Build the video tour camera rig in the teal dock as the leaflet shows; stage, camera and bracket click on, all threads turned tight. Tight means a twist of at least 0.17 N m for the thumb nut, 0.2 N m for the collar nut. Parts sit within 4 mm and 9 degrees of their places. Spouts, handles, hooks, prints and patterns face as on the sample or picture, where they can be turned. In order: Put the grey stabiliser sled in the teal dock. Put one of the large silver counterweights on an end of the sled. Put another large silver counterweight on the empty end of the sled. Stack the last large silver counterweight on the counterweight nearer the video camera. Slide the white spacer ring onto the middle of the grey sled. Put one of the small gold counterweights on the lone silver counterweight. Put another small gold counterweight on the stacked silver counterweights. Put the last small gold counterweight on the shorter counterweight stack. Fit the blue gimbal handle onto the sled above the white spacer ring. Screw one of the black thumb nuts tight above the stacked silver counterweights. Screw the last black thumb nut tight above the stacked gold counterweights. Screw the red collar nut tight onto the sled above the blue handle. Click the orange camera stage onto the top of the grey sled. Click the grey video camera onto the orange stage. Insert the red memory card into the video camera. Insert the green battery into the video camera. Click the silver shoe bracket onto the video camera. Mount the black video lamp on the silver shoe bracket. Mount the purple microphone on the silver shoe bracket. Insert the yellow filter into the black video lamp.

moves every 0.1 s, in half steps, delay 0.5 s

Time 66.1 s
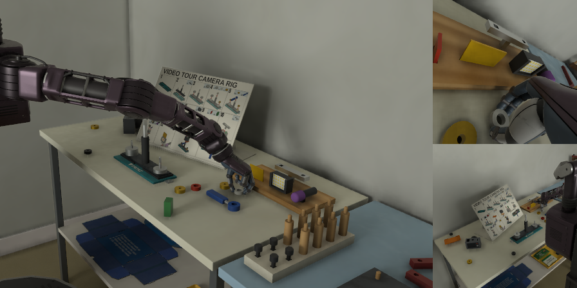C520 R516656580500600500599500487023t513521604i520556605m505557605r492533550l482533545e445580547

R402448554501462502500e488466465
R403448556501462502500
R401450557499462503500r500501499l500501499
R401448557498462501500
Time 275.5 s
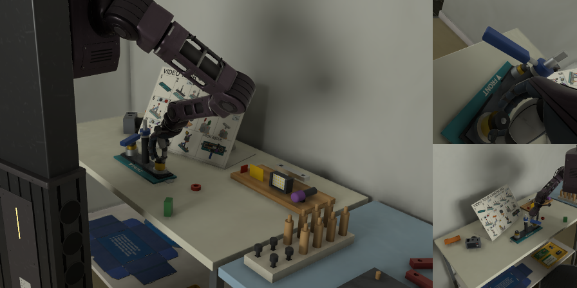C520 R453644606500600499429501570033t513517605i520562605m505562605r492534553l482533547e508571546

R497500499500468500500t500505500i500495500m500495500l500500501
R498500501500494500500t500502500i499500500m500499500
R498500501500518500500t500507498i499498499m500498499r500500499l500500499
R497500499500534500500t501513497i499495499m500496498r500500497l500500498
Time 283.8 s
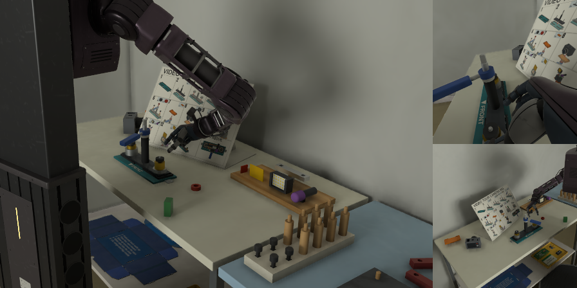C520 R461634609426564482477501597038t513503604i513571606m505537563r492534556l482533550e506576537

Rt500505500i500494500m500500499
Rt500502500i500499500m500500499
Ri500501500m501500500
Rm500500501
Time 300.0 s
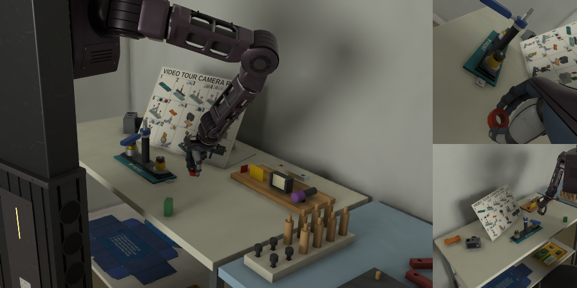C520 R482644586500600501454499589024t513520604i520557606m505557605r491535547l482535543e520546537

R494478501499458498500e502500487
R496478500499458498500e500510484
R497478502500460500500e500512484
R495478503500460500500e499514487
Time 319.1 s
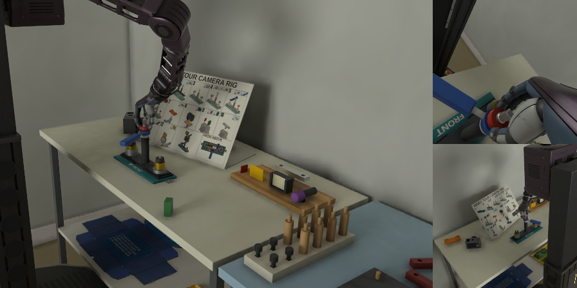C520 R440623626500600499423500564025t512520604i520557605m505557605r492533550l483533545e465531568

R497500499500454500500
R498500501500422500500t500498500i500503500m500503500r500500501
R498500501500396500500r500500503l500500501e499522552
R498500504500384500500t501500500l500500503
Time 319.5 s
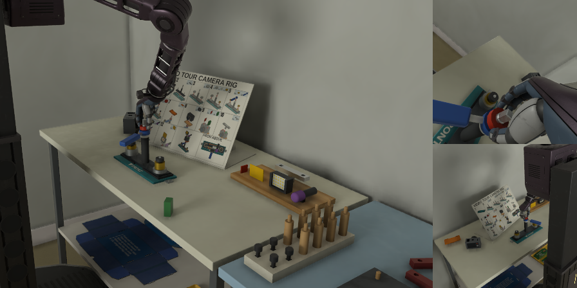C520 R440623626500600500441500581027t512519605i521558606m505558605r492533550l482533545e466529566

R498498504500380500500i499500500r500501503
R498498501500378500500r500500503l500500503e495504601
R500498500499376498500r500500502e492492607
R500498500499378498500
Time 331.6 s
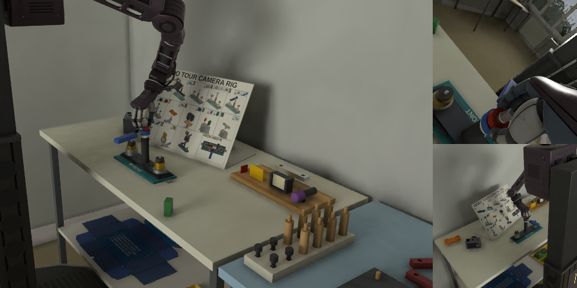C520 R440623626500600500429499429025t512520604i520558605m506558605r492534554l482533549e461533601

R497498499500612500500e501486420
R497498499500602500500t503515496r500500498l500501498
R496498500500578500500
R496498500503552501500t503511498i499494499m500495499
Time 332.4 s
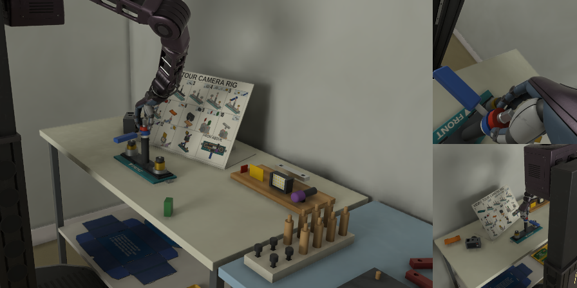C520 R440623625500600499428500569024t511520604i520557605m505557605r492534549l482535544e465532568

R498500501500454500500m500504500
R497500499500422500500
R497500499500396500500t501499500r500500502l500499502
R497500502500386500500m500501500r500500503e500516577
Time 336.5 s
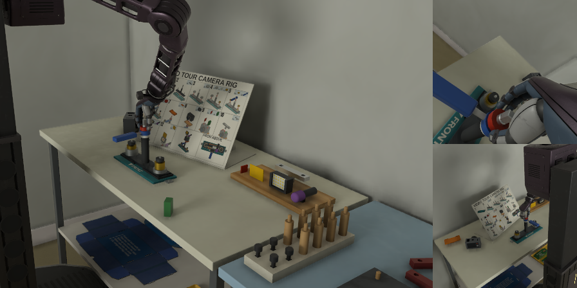C520 R440623626499600500440500580029t511517605i521559606m505558605r492534548l482534544e465530565

R498498501500378500500r500500502l500500501
R500500500499378498500l500500501e489496598
R500500500499382498500r500500501
R501498502499390498500e485482588
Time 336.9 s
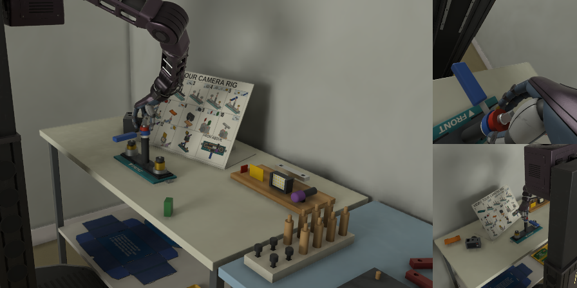C520 R439623625500600500407500537037t512514605i520564606m505563605r492533552l482533547e463535571

R498498501499408498500t500505500i500494499m500495500e487478575
R500498500499434498500
R500500500499464498500t500505500i500494500
R500500500499492498500t500505500i500501500m500495500
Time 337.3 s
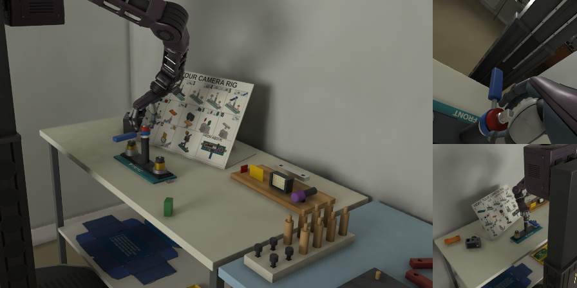C520 R439623625499600500410499456037t513515605i520564606m505563605r492533555l482532549e463536590

R498500501500526500500t500503500i500499500m500499500
R497500499500562500500t501508498i500496499m500497499r500500499l500501499e512502465
R497500499502592499500t502512497i499494499m500495498r500500497l501500498
R497500499500610500500t502511497i499495499
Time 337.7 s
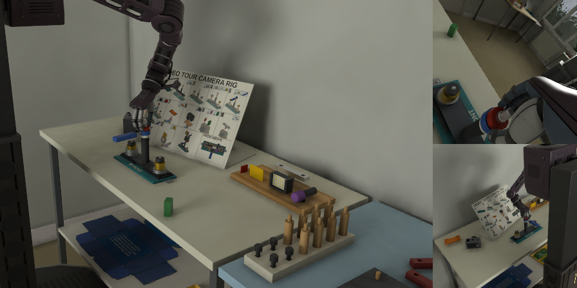C520 R439623626499600500453499412030t513518605i520560605m505560605r492534555l482532550e460533604

R497500499500620500500t502511497i499495499l501500498e518502410
R496500498500624500500t502513497i499494499m500495498r500500498l500500498
R496498498500622500500r500500498l500500498
R497498499500622500500t503513496r500500498l500500498e507492403
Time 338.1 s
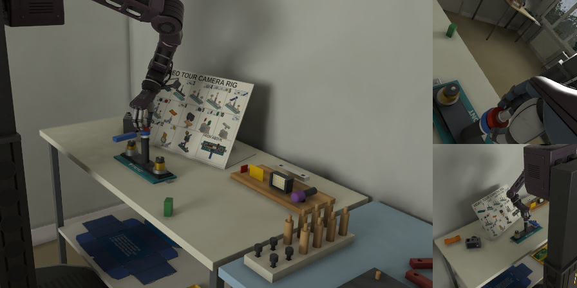C520 R440623626499600500442499418027t512520605i520559605m505559605r492534555l482533550e461533602

R497498499500618500500r500500498
R497500499500610500500r500500498l500501498
R496498500501592502500e502480452
R495498499503566501500
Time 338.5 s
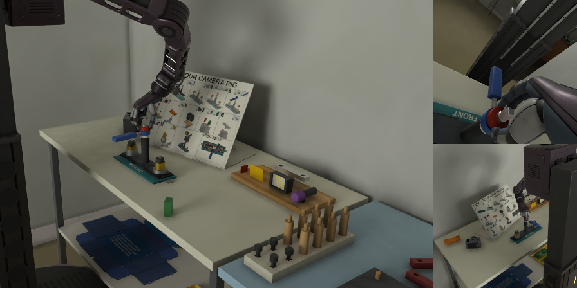C520 R440624626500600500402500482025t512521604i520559605m505558605r492533552l483533547e464534586

R496498500503542501500t504513497r500501499l500501499
hold
hold
hold
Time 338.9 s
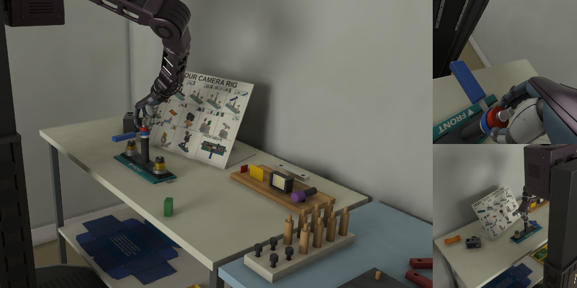C520 R440624626500600500418500557025t512521604i520559605m505557604r492533550l482533545e465532569

R496498500499502498500t502508498i500496499m500497499r500501499
Rt501503500i500499500m500499500r500500499
R497498502499498498500t500499500i500501500m500501500r500499500e498506497
R497500502500486500500t500497500i500504500m500503500r500499501
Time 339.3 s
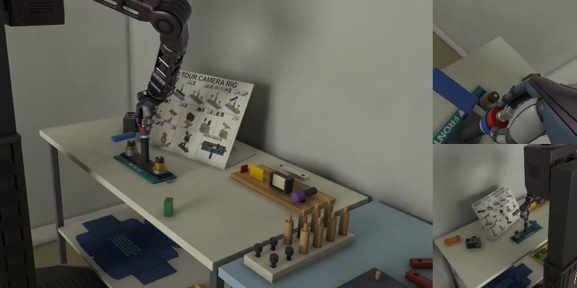C520 R440623625499600501440499580025t512521604i520559605m505557604r492534548l482534544e465529566

R497500499498456501500t500497500i500504500m500504500
R497500499500424500500
R498498501500400500500i500502500m500502500r500500501l500500501e498520550
R498500504500388500500m500502500r500500502l500499503
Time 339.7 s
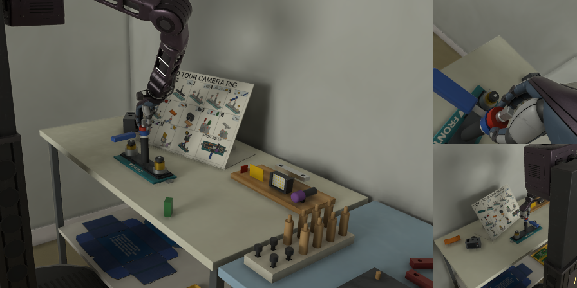C520 R440623625500600501441499581026t512520604i520559605m505557605r492535548l482534544e466528567

R499498503500384500500r500501504
R498500501500386500500r500500504l501498503e497504595
R498498501499390498500r500499503l501499503
R501498502499402498500t500505500i500495500m500496500r500500503l500500504
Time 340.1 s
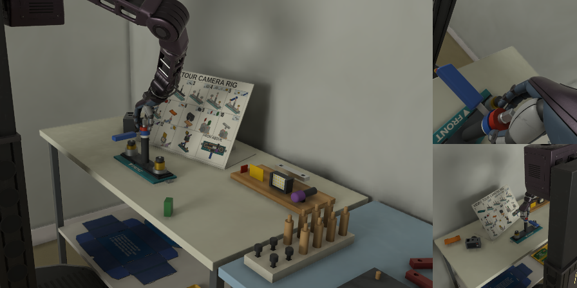C520 R440624625500600500422500562033t512516604i520562605m505561605r492534549l482534544e464533567

R500498500499424498500
R499500498499450498500i500495500
R497500499499478498500t500499500i500495500m500496501
R497500499499504498500m500496501
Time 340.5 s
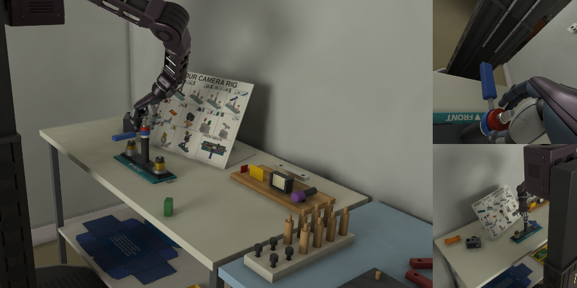C520 R439624625499600501401499490035t512516604i520564605m506563605r492534552l482533547e464536582

R498500501499530498500t500501500i500499500m500501500
R498500501500548500500t501509499i499498499m500499499l501500499e508498470
R498500501500558500500t501514497i499494498m500496497r500500497l501500498
R498500501500560500500t501515496i499492498m499493497
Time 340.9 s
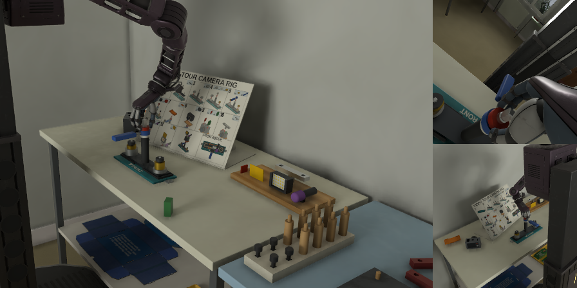C520 R440623626499600500420500440028t513519604i520559605m505560605r492534555l482533550e462535594

R496498500500552500500l500500498
R496498500500542500500t502514497i499491498m500493498r499500498l500500498
R497498502500526500500r499500498
Rr500500498l500500498
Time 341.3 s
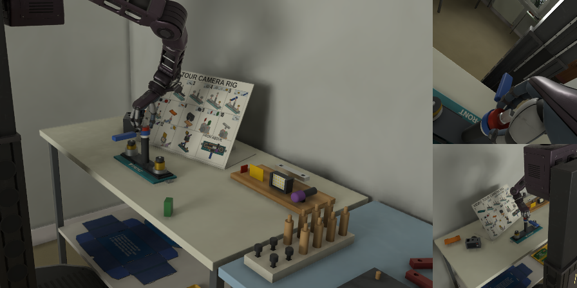C520 R440624625500600500412500452027t512518605i520558606m506559605r492534555l482533550e463536591

hold
Rt503515496i498493498r500500498l500500498
hold
hold
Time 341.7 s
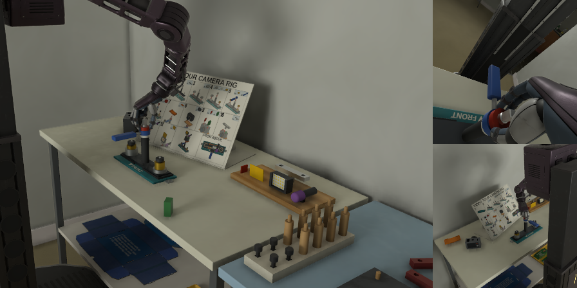C520 R440624625500600500401500486025t512520604i521557605m505558604r492534552l482533548e464536583

Rr500501498l500501498
hold
R498500501
hold
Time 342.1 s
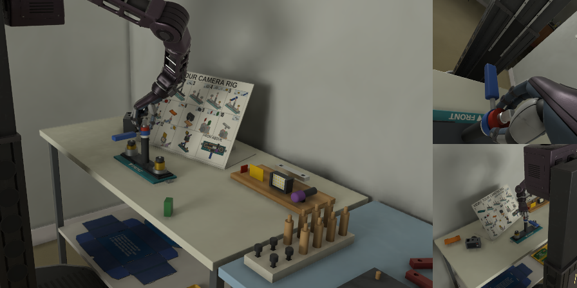C520 R440624625500600500400500491025t512520604i521556605m506558605r492534550l482533546e464536582

hold
R498498501500522500500r500501500l500501499
R498498501500546500500e504494465
R498498501500560500500
R498498501500558500500
R498498501500540500500
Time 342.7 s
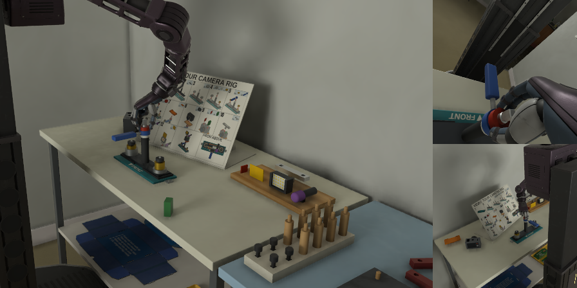C520 R440624625500600500400500491025t512520604i520557605m506558605r492535547l482534543e464536582

hold
hold
hold
R498500501502522499500
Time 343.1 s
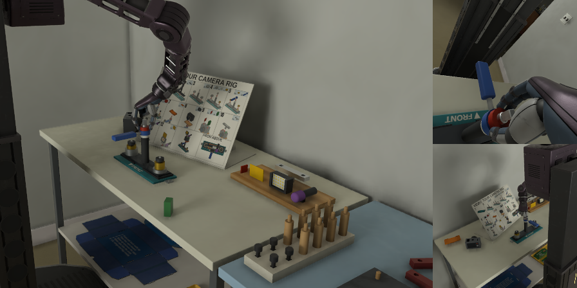C520 R440624625499600500401499515025t513520604i520557605m506558605r492536547l481535542e464535577

R498500501502546499500e500492469
R497498499500560500500
R498498501500558500500
R498498501500538500500
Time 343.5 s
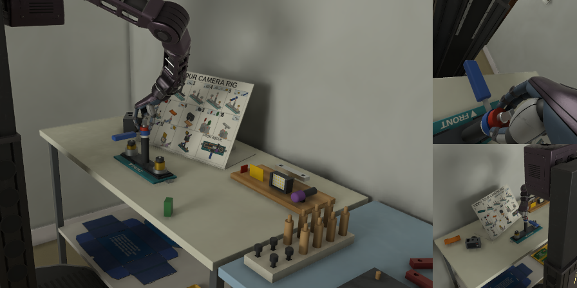C520 R440624626499600500405499532025t513520604i520557605m506558605r492536547l481535542e464535573

hold
hold
hold
R497498502500502500500t501508498i499496499m500497499
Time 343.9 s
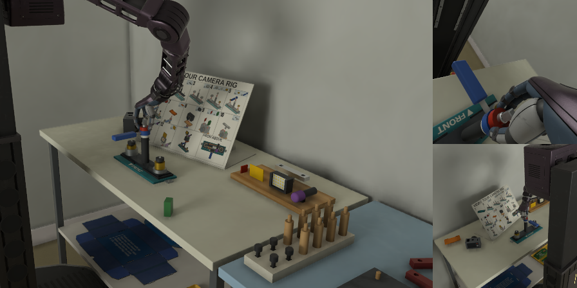C520 R440624626500600500416500554025t513520604i520557605m506558605r492536547l481535542e464534568

Rt499500500i500499500m500499500
R497498499500498500500t500498500i500502500m500502500
R497500499500486500500t500496500i500505500m500504500
R498500501500460500500i500505500m500505500
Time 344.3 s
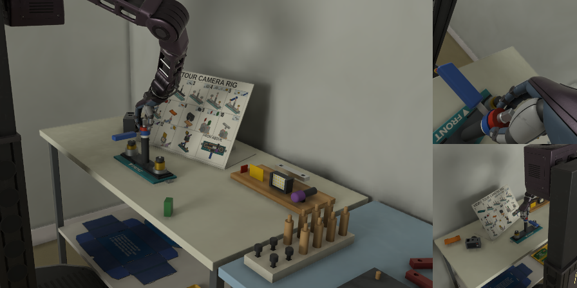C520 R440624626500600500426499568025t513520604i520557605m506558605r492536547l481535542e464533566

R498500501499432498500e501510541
R498500501499412498500i500503500r500500501l500499503
R499500503500402500500r500499505l500499502
R499500503500400500500l501498505e498504583
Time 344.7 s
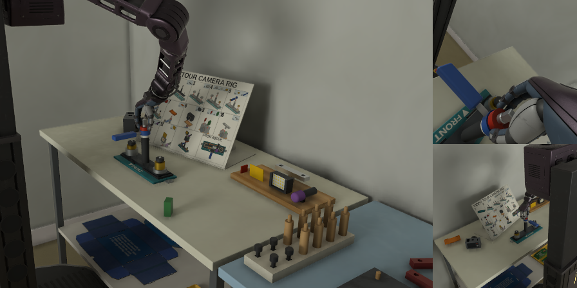C520 R440623625499600500426499567028t512518604i520558605m506559605r492536547l481535542e464533566

R498498501500398500500r500499503l500499502
R497498499499396498500r500500502l501498503
R497500499497398499500r500500502l501499502
R498500501499404498500l501499502e486496574
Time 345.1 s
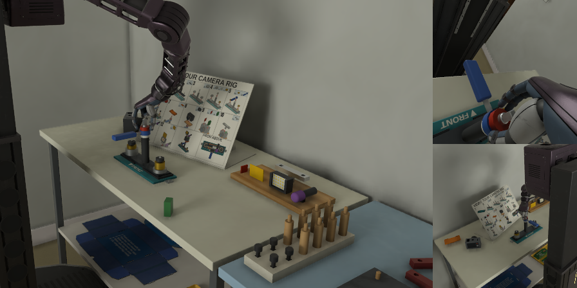C520 R440624625500600500403500525035t512515604i520563605m506563605r492535548l481535544e464535572

R498500501499414498500t501505500i499494500m500495500r500499503l500501502
R498498501499432498500
R498498501500452500500m500495500
R498498501500480500500t500504500i500495500m500495500l500500501
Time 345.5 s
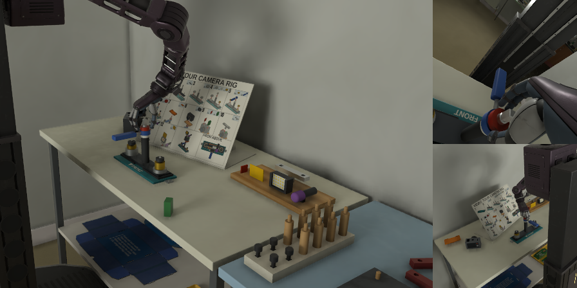C520 R440624625499600500409500457036t512515604i520564605m506563605r492534552l482533547e463536588

R497500499500504500500t500504499i500497499m500498499r500500499
R497500499499526498500t500510498i500495499m500496499r500500498l500500498
R498500501500540500500t500515496i499493498m499494497r500500497l501500498e508500481
R498500501500546500500
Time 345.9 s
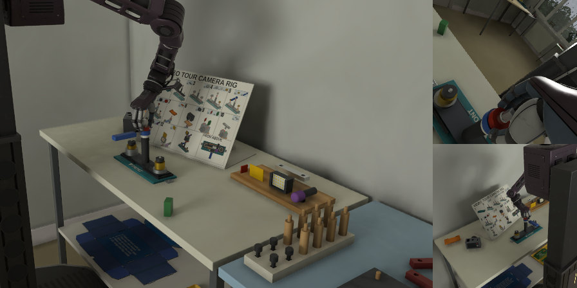C520 R440624626500600500444500417028t513519604i520559606m506560605r492533555l482533550e461535600

R497498502500548500500t502515496i499492498m499492497r500500498l501500498
R496498500500544500500m500492498r500500498
R496498500500538500500r500500498l500500498
R497498502500524500500r500500498l500500498
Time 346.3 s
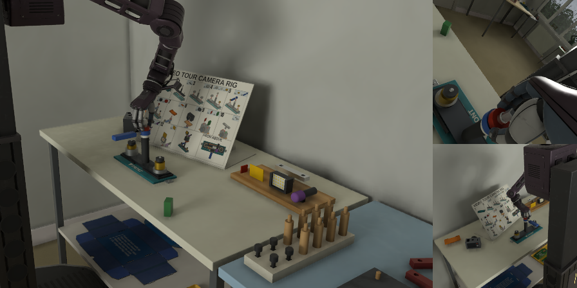C520 R440624625500600500440500420026t512520604i520558605m506558605r492533554l482533549e460535600

hold
Rr500500498l500500498
hold
hold
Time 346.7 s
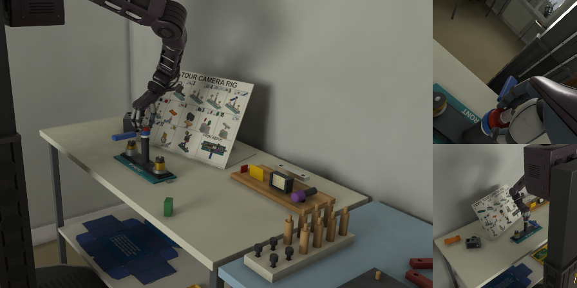C520 R440624625500600500419499442025t512520604i520557605m505558605r492533552l483533547e462536595

Rt501508499i499496499m500496499
Rt500501500i500500501m500499500r500500501l500500501
Rt500498500i500502500m500502500
Rt500496500i500504500m500504500
Rt500490500i500512499m500511500r500500501l500500501
Rt501490500m500510500r500500502l500500501
Rt501494500m500507500l500500501
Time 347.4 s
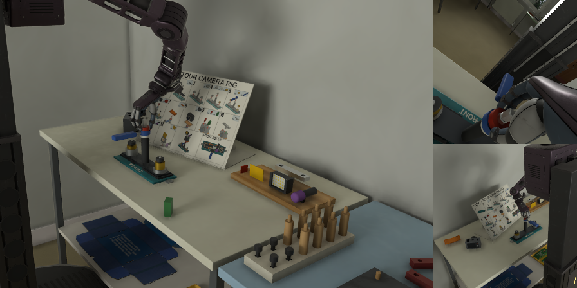C520 R440624625499600500415499448026t512519604i520557606m506558605r492533549l482533544e462536593

Rr499501504l500500501
Ri499500500l500500501
Rl500500501
Rr500500502l500500501
Rl500500501
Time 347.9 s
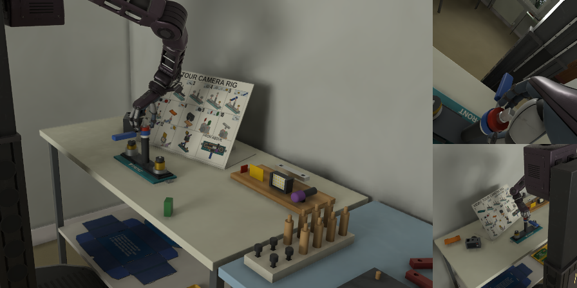C520 R440624626499600500415499448044t512511605i520567605m506568606r492533551l482533546e462536593

R497488499l500500501
R497470499l500500501
R498454501l500500501
R498448501l500500501e515464491
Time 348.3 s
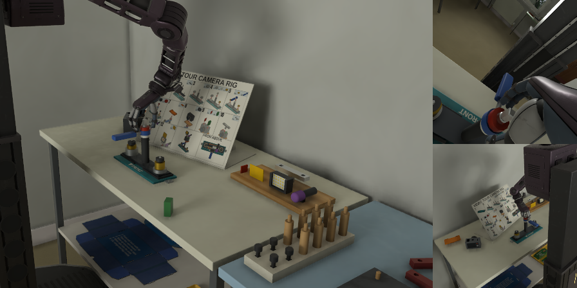C520 R440624626499600500415499448048t512509604i520569605m506570606r491534555l482533547e462536593

R497458499l501500501
hold
R498494501l501500501
Rl500500501
hold
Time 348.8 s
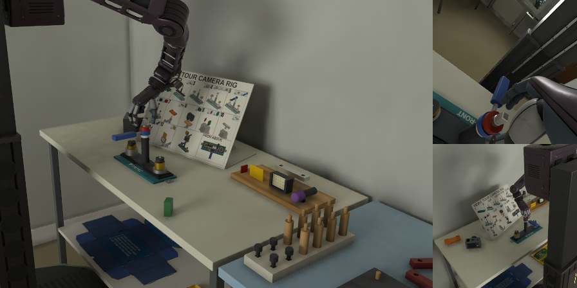C520 R440619626500600500415500448048t512509604i520569605m506570606r492534556l482533548e464533591

R496496500t500501500m500499500
R492484498t500506500i500497500m500497499r500500499
R486472497500502500500t500504500i500496500m500495500
R480474493500504500500t500504500i500498500m500498500
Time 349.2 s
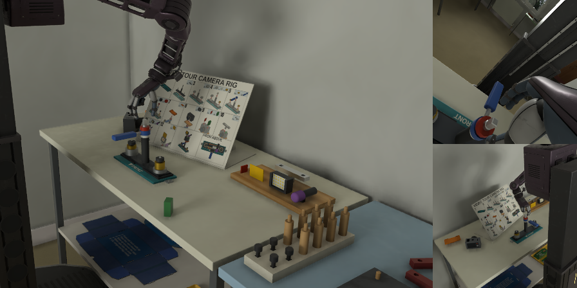C520 R440613625500600500415499448048t512509604i520569605m506570606r492534556l482533549e465529590

R474484492500506500500t500503500i500496500m500496500
R472494491t500503500i500499500m500499500
R472498491500504500500t500508499i500496500m500496499r500500498l500500498
R472500491500504500500t500504500i500496500m500495500r500500501l501500500
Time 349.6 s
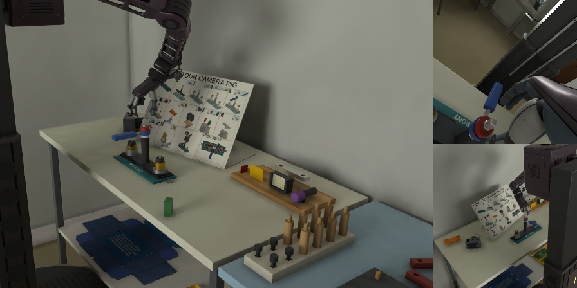C520 R439612625499600500415499448046t513511604i520569605m506569605r492534556l482533550e466528590

R470500490500506500500t500504500i500496500r500500501
R470500490t500502500i500496500m500496500l500500501e501496495
R473500490500504500500t500503500i500496500m500495500
R474500492500504500500t500503500i500496500m500495500
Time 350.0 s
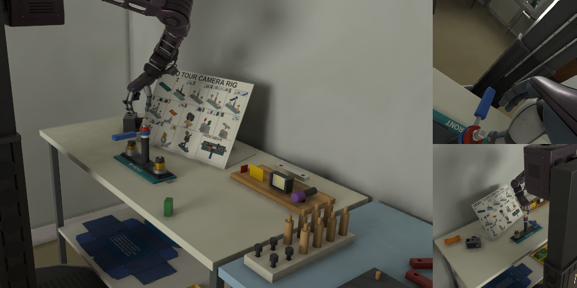C520 R435609624499600500413499450037t513515604i520565605m506565605r492534555l482533550e467527587

R472502491500506500500t500503500i500496500m500496500
R470504490t500503500i500496500m500495500
R472506491500504500500t500503500i500496500m500495500
R472508491500506500500t500503500i500496500m500495500
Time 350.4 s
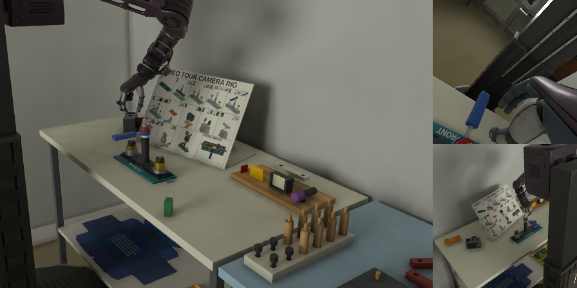C520 R430609622500600500412500453028t513520604i520560605m506560605r492534555l482533550e467527586

R472514491500506500500t500504500i500496500m500495500
R473522490500506500500t500504500i500496500m500496500
R473532490t500504500i500496500m500495500
R477544493500504500500t500504500i500495500m500495500
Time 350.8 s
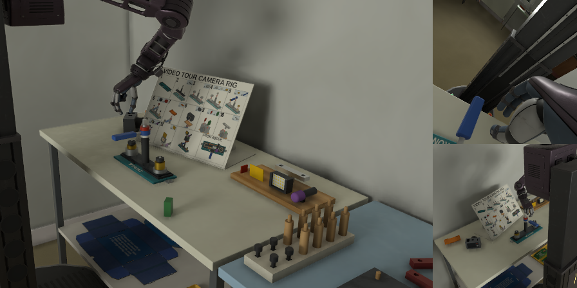C520 R425609620500600500410500456019t513523604i520556605m506554605r492534556l482533550e466527585

R484550496499504498500t500504500i500495500m500495500e489528509
R492534498t499504500i500495500
R496514500502502499500t499504500i500495500
R498502501t500504500
